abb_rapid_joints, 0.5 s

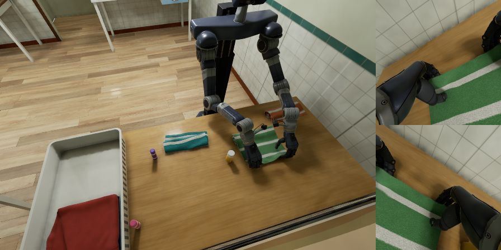R joints 1 44 -16 60 12 -63 14, 677 -96 832, 3 17 -98, 100 3 4, 46, tips 15 16 125, 21 77 126, 4 77 125, -13 77 121, -28 80 109. L joints 13 49 -46 61 22 -60 34, 672 82 832, 3 -17 -98, -100 -3 -3, 46, tips 15 -16 125, 21 -77 125, 4 -77 125, -12 -77 121, -27 -80 109. Torso joints 554. Base. Camera 976 -564 1733, -58 15 -80, 27 96 -1
T_ROB_R: MoveAbsJ [1.0,44.0,-15.9,60.2,12.0,-62.5,14.1], vmax, fine, tool0;
T_ROB_R: g_MoveTo 46.2;
T_ROB_R: Set_thumb [15.2,15.9,124.5];
T_ROB_R: Set_index [20.9,76.9,125.6];
T_ROB_R: Set_middle [3.9,77.2,125.2];
T_ROB_R: Set_ring [-12.7,77.4,121.4];
T_ROB_R: Set_little [-28.0,79.8,108.8];
T_ROB_L: MoveAbsJ [12.7,49.5,-46.0,61.4,21.9,-60.5,34.1], vmax, fine, tool0;
T_ROB_L: g_MoveTo 46.1;
T_ROB_L: Set_thumb [15.3,-16.1,124.6];
T_ROB_L: Set_index [21.0,-77.4,124.9];
T_ROB_L: Set_middle [4.0,-76.9,124.9];
T_ROB_L: Set_ring [-12.2,-77.1,121.3];
T_ROB_L: Set_little [-27.2,-79.7,109.2];
Set_torso [554.5];
Set_base [0.0,0.0,0.0];

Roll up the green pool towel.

T_ROB_R: MoveAbsJ [1.0,45.8,-15.7,61.5,12.2,-65.7,14.4], vmax, fine, tool0;
T_ROB_R: g_MoveTo 45.3;
T_ROB_R: Set_thumb [15.3,16.0,124.5];
T_ROB_R: Set_index [20.9,76.8,125.6];
T_ROB_R: Set_middle [3.8,77.7,125.1];
T_ROB_R: Set_ring [-12.6,77.4,121.3];
T_ROB_R: Set_little [-28.0,79.9,108.8];
T_ROB_L: MoveAbsJ [13.1,51.8,-46.4,62.5,23.5,-63.1,34.5], vmax, fine, tool0;
T_ROB_L: g_MoveTo 46.3;
T_ROB_L: Set_thumb [15.2,-16.3,124.7];
T_ROB_L: Set_index [20.9,-77.8,125.0];
T_ROB_L: Set_middle [4.1,-77.0,124.9];
T_ROB_L: Set_ring [-12.1,-77.2,121.1];
T_ROB_L: Set_little [-27.2,-79.9,109.1];
Set_base [-0.2,0.0,0.0];
